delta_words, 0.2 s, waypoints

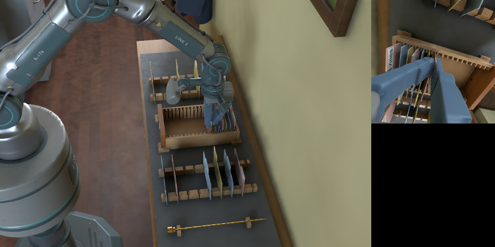R 83 947 898, -1 100 0, -99 -1 -13, 1. Base. Camera 1041, 0 73 69, 100 -1 0

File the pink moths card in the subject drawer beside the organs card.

R up 8 open 3
